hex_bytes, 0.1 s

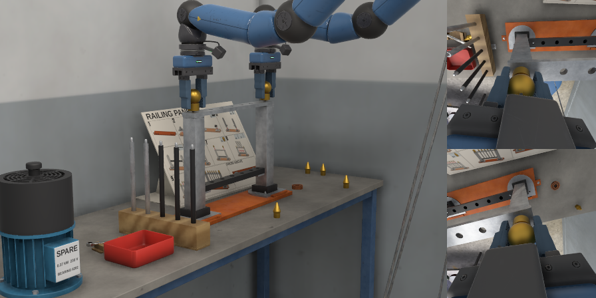R 123 170 1973, 0 100 0, 65 0 76, 39. L -79 170 1699, 0 100 0, 75 0 66, 39. Base. Camera 483, 0 17 99, 100 1 0

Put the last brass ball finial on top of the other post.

7FF80080080080FA90FFF800800800803800A88B1C800800800
